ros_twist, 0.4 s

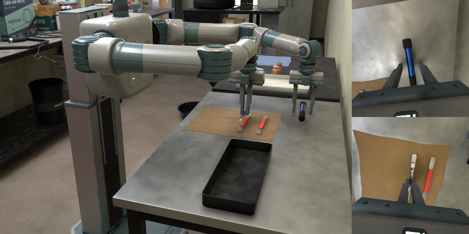R 521 128 53, -1 -1 -100, 100 4 -1, 11. L 720 323 16, -1 0 -100, 100 9 -1, 56. Base. Camera 848 -1226 584, -39 84 -37, 91 41 -2

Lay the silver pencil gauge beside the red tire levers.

right_twist: {linear: {x: 0.001, y: 0.001, z: -0.047}, angular: {x: 0.00, y: 0.00, z: 0.00}}
right_gripper: {position: 0.000}
left_twist: {linear: {x: 0.000, y: 0.000, z: 0.000}, angular: {x: 0.00, y: 0.00, z: 0.00}}
left_gripper: {position: 0.056}
cmd_vel: {linear: {x: 0.000, y: 0.000}, angular: {z: 0.000}}
